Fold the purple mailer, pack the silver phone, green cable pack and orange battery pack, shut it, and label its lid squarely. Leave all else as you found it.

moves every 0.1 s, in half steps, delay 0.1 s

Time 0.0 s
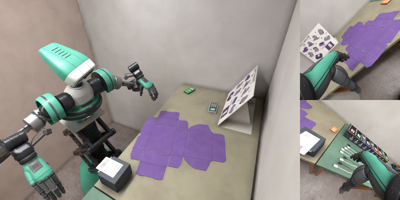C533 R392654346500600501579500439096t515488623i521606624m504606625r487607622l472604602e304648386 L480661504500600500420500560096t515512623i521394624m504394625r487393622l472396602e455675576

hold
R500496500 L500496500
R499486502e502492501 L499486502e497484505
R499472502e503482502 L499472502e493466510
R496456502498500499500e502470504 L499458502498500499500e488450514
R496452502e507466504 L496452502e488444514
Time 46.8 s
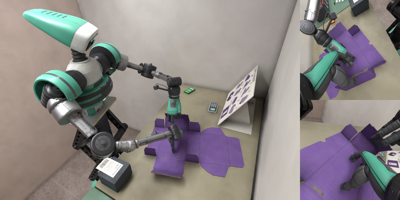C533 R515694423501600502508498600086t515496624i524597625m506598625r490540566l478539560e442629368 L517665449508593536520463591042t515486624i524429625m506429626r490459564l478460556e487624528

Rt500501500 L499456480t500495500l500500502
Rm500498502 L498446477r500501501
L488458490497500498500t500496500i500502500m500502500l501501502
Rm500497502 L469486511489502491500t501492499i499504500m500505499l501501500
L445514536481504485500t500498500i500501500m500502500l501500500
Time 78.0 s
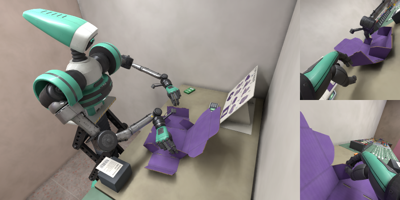C533 R515681400544579457481461410000t525547620i529559627m509554625r490543556l478542551e436645389 L526670492525582449481556581035t515478624i524428625m506429626r490460566l479461559e443618573

R509516494498502506500 L438442467538528475500t500498500i500502500m500501500r500500501l500501500
L430464439538528475500t500495499i500505499m500504499r501500500l500501500e498450513
L429486422538528475500t501487496i500509498m500508498r500500498l500499498e519466503
L441508415535526475500t500503500i500499500m501500500r500500501l500499501e555460493
L451526418533524476500i500497501r500500501
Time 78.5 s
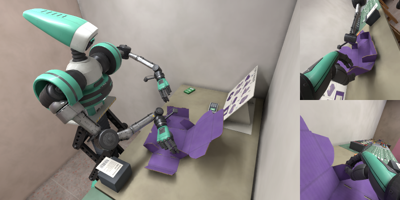C533 R516681400542579456481460410000t525547621i529559627m509554625r490543556l478542551e437644390 L510658485535589470511528595019t516469623i523435624m506434624r490460565l479461558e442601578

L471538431528520480500m500495502r500500502l500500502
L485550442520516484500e631400440
Re499502504 L496552452514514490500t500501501e604452437
L501548462e568498451
L513538480e546502463
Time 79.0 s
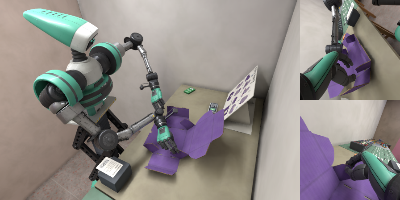C533 R517681400542579456481460410000t525547621i529559627m509554625r490543556l478542551e436645391 L502668469546587483529503596028t515475624i523432625m506432625r490460566l478461560e469581568

L518534490501500498500e538490468
L520530492e541480460
L517530492e537480462
L514526493e530488465
L512522496e524488470
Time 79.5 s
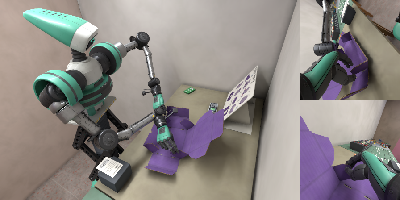C533 R516681400542579456481460410000t525547621i529559627m509554625r490543556l478542551e436645391 L506676466547587484531501595028t515475625i523432625m506432625r490460566l478461560e480579558

L511516498t500494500i500505500m500505500e519490474
L507508497500502500500
L504502498i500505500m500505500
Lt500495500i500505500m500505500
Lt500496500i500505500m500505500
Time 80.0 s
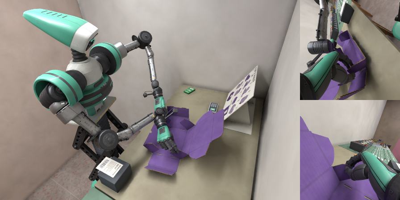C533 R516681400542579456481460410000t525547621i529559627m509554625r490543556l478542551e436645391 L507679465546587483531502595018t515469625i523437625m506436625r490460566l478461560e483577553

Lt500495500i500505500m500505500
Lt500495500i500505500m500506500
Lt499495500i500505500m500505500
Lt499495500i500505500m500506500
Lt500495500i500505500m500505500
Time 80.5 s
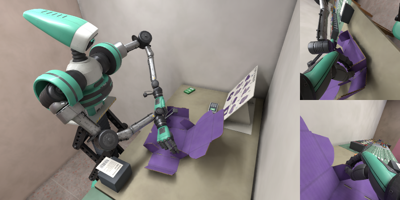C533 R516681400542579456481460410000t525547621i529559627m509554625r490543556l478542551e436645391 L507679465547587483531502595003t515463625i523444626m506445626r490460566l478461560e483577553

Lt501495498i500503499m500502499
Lt502484493i498507496m500506495r500500497l501500498
Lt503474488i497511494m499510493
Lt503472487i497513494m499512493r500500497l501500497
Lt503474487r500500497
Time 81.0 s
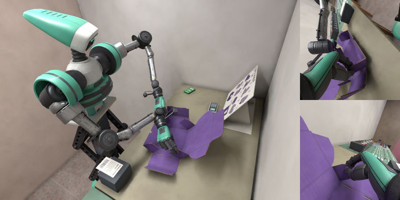C533 R516681400542579456481460410000t525547621i529559627m509554625r490543556l478542551e436645391 L507679466547587483531502595000t515460624i523446625m506447625r490460564l479461558e483577553

Lt503474488r500500497l500500498
Lr500500497l500500498
L501500498r500500497l500500498
hold
L500500500i496513494r500499497l500499498
hold
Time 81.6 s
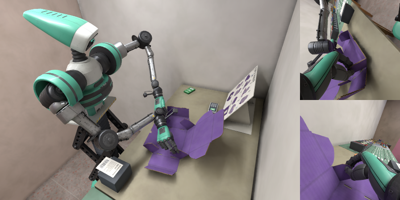C533 R516681400542579456481460410000t525547621i529559627m509554625r490543556l478542551e436645391 L507679465547587483531502595000t516459624i524447625m507447625r490460559l479460554e483577554

hold
Lr499499499l500499498
L504502498501498503500
R499518497499502504500 L508502496
R498518499501504506500 L514504493502496504500r500499499
R498518499503504507500 L520506492504492505500
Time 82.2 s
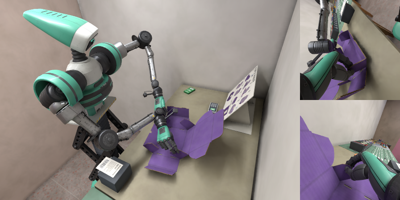C533 R516681400542579456481460410000t525547621i529559627m509554625r490543556l478542551e436645391 L507679466546587484530502595000t516459624i523447625m507447625r490458557l478459551e484577553

R496518499502502508500e490510519 L522508488506490506500
R496518499503502509500e488510518 L523510487507488507500
R494520501503502509500e488510521 L527514484507486507500
R493520503504502512500e490510519 L527516484509484508500
R492522502506502513500e488510521 L526518486507484507500e526486443
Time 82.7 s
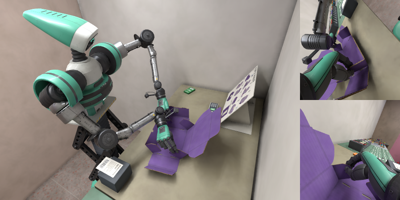C533 R515681401538581457480461410000t525547621i529559627m509554625r490543556l478542551e435646395 L511681463542590491522499597000t515459624i523448624m508446625r490458556l478459551e489573545

R489524502506502513500e488512521 L523520487507486507500t504474488i498511496m497514492r500499499e524486442
R489524502506502513500e488510521 L520522487507488507500e520490444
R486528503506502513500e488510521 L517520489507490504500e517492452
R487528501504502512500e488510518 L513514492505492503500t507472487i498507497m504513493e511494464
R487530501502502511500 L508510496e506500480
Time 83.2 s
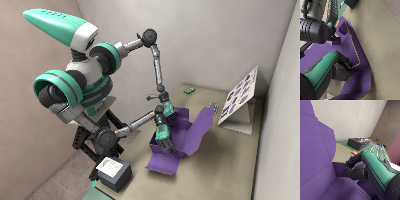C533 R513682402533585459481463409000t526548620i529559627m510555626r490543556l478542551e432648399 L516685461537593502512494599000t513461624i524450624m501446625r490457556l478459551e494570531

R486530503 Le503504492
R482528502503500507500e482512510
R479526503501500503500e475514510 Lm497514492
R483524501500500500500e480512506
R491522499498500499500i491480492e491504499
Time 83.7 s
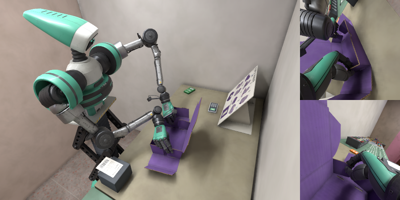C533 R509684404531586459481463409000t526547621i529558627m509555626r490543556l478542551e428651401 L517686460536593503510493599000t514461624i524450624m508446625r490457556l478459551e495569529

R497520498500500500500e498502496
hold
hold
hold
R495520497501502506500t495521489i493478491m496485491
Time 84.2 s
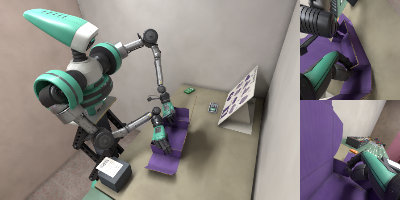C533 R509685404533585458481463409000t525547621i526558627m509554626r490543556l479542551e427651401 L517686461536593503510493599000t514461624i524450624m506446626r490457556l478459551e495569529

R495522497503502509500t495523487i493477490m496484490
R494524498504500512500t495524487
R498526499504498512500i489478491m502490494
Lt507472486
Ri494476490
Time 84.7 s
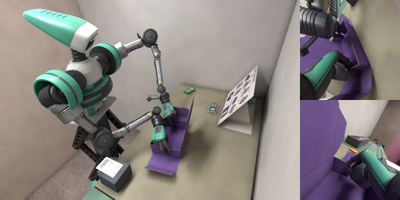C533 R508686405528587460483464408000t526548620i525558627m502550623r490543556l479542551e428651401 L517686460536593503510493599000t514461624i524450624m506446626r490457556l478459551e495569529

R497520493500502500500
hold
hold
hold
hold
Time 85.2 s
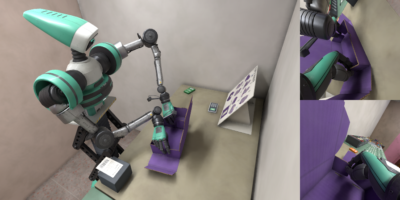C533 R507686405526588460484464408000t525549620i522558627m502550624r490543556l479542551e428651402 L517686461536593503510493599000t514460624i524450624m506446626r490457556l478459551e495569529

R497520493499502497500 Lt508467483i497509496m499517490
R497520493499502494500 Lt506474488i498507497m499514492
Lt502491497i499503499m500505498
Lt500501500i500499500m501499500
Lt501501500i500498500m503498500
Lt501501500i501498500m501498500
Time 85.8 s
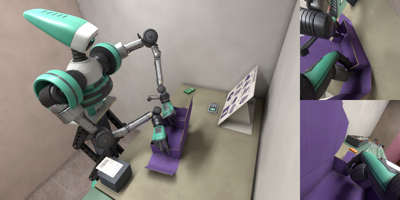C533 R507686405527588460483464408000t525548620i522558627m502550624r490543556l479542550e428651401 L517686461536593503510493599001t513463624i523449624m505445626r490457556l478459551e495569529

Lt501501500i501497500m500498500
Lt501505500i501493501m500495500r500501501l500501501
Lt501510500i500487501m500489500r500501502l501502503
Lt501511500i500486501m500488500r500502506l501502505
Lr500501504
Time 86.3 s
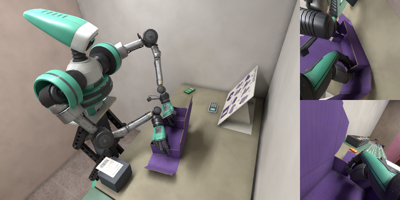C533 R507686405528588460483464408000t525548620i522558627m502550624r490543556l479543550e428651401 L517686461536593503510493599018t514470624i524439625m506436626r490458557l478460553e495569529

hold
Lr500502503l500500502
Li499499500r500502503
Lr500501503l500500502
Lr500500502l500500502
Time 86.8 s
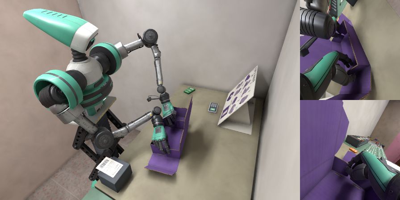C533 R507686405528588460483464408000t525548620i522558627m502550624r490543556l479542550e428651401 L517686461536593503510493599030t515476624i524431625m506430626r490461564l478461557e495569529

hold
Lr500499501
Lr500499501l501500501
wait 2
L504476501498486496500
L506448502496470492500e486458507
L507416504497460491500e475434505
L505408511501460491500e468428508
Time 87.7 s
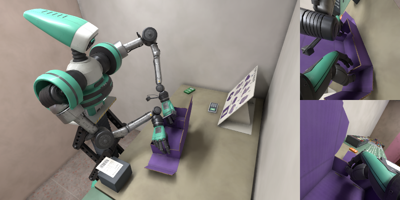C533 R507686405527588460483464408000t525548620i522558627m502550624r490543556l479543550e428651401 L517682461538592505500494600030t515476624i523431625m506430626r490460566l479461560e494566530

L503436509503472495500e476460522
L501476506e488508540
Le496540550
Le496550550
Le493554551
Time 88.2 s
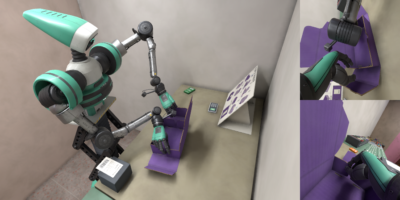C533 R507686404528588460483464408000t525548620i522558627m502550624r490543556l479542550e428651401 L517669463539591514481494598030t515476624i523431625m506430626r490460566l479461560e489560537

Le490558551
L501488503504498501500t500504500i500496500m501497500e487538542
L497448515516494508500t500509500i500491500m501491500e482466510
L494410527527490513500t500512500i500489500m500489500e472404484
L492392538534490518500e459380478
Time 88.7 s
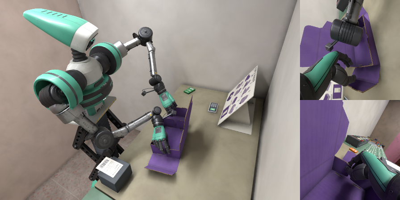C533 R507686405528587460483464408000t525548620i522558627m502550624r490543556l479543550e428651401 L517666465537591518480489597037t515479624i523427625m506427626r490460566l479461560e486568547

L490404544530492520500e455420504
L499432549513496520500e454484549
L509470556489498517500
L522508565462498511500
L530536568446498505500
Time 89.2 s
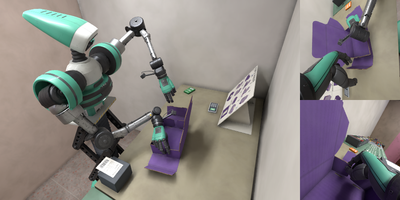C533 R507686404528588460483464408000t525548620i522558627m502550624r490543556l479542550e428651401 L515646476523592532478473594054t515488624i523419625m506419626r490460566l479461560e475556554

L532550564438498503500
L531552559440498501500
L530556556437498501500e390686536
L531558554437498501500e404676497
L532560538437498501500e423670464
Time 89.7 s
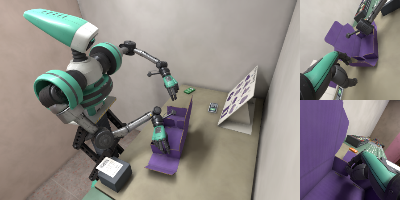C533 R507686405528588460483464408000t525548620i522558627m502550624r490543556l479543550e428651401 L522657489519597483477522595054t515488624i523419625m506419626r490460566l479461560e450598577

L528558511441500499500
L520564492455500499500
L513568484471500500500
L506566487487500501500
L503554492
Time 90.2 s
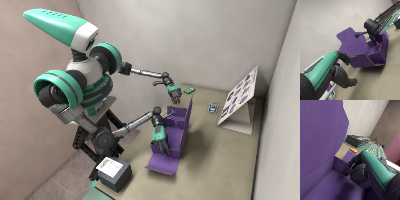C533 R507686405528588460483464408000t525548620i522558627m502550624r490543556l479543550e428651401 L528671492519580443476560576054t515488624i523419625m506419626r490460566l479461560e439632564

L501534498
hold
hold
hold
L497504476500500500500e498500499
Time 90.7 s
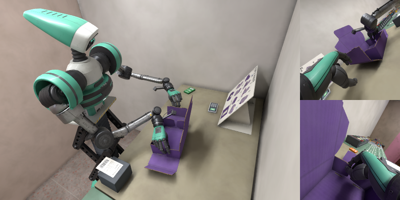C533 R507686405528587460483464408000t525548620i522558627m502550624r490543556l479543550e428651401 L528678491519579441476562575054t515488624i523419625m506419626r490460566l479461560e439637560

L488506453498500499500e496506495
L482508440
L481510442498500499500
L484508441497500501500
L485508442497502501500
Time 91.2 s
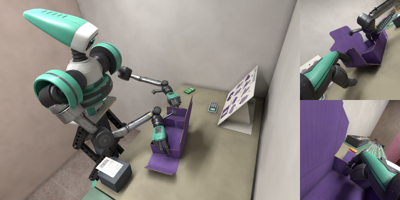C533 R507686405528587460483464408000t525548620i522558627m502550624r490543556l479543550e428651401 L525679481519578440476563574054t515488624i523419625m506419626r490460566l479461560e438638559

L489500455498508499500i501499500
L491490466500514500500
L494484470500522500500
L495486468500528500500t500498500i501500500m500501499
L494490465500532500500t501494500i500502500m500503499l500500499e550498483
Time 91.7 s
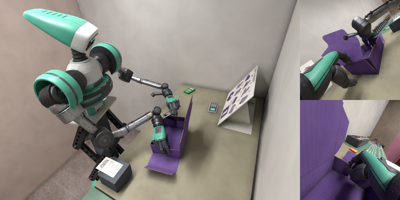C533 R507686405528588460483464408000t525548620i522558627m502550624r490543556l479543550e428651401 L521678471514577438483564575054t515488624i524419625m506419626r490460566l479461560e441641556

L494494462500534500500t501487499i499506500m500506499r500500498l500500498
L494498462502538501500t502476496i499512499m500512498r500500497l500500497
L494502462502540501500t502474494i499514498m500514497
L496504469509538501500t501480494i500513497m500512497r500500497l501500497
L498506477517536499500t499514503i501496501m500496502r500500502l500500502
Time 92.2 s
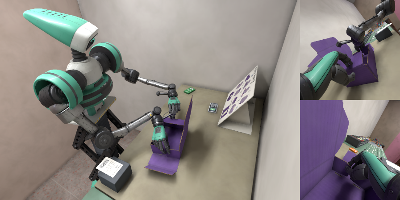C533 R507686405528587460483464408000t525548620i522558627m502550624r490543556l479543550e428651401 L518677462495577436507564577020t516466621i523430624m506431623r490460563l479461557e454641549

L499508483525530495500t498521505i502492502m500492503r500500502
L500514486529522493500t499520505i501493503m501493504
L501514491530512491500t499506501i500500501m501497502r500500502l500500502
L502514494530504491500t500495500i500504500m500498501
L501514496530500491500t500491499i500504499m500502499
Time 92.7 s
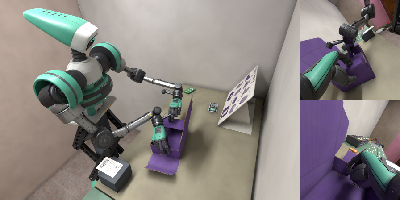C533 R507686404527588460483464408000t525548620i522558627m502550624r490543556l479543550e428651401 L517679459486588455528547584040t515481625i524427626m507426626r490460565l479461559e465638543

L501514496527500492500t501488498i499506498m499505498r500500499l500500499
L502510497519500493500r500499498l500500498
Ll500500498
Li500502500r499500498l500499498
hold
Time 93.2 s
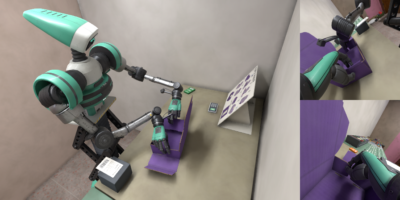C533 R507686404528588460483464408000t525548620i522558627m502550624r490543556l479543550e428651401 L517682459492596472530529591024t515470623i523432624m506430624r491459564l478461558e468635544

hold
Li500502500m500501500r500500499l501500499
L502504497506500499500t500498500m500502500
L502506494518500495500
L499508490527500492500t500498500i500502500
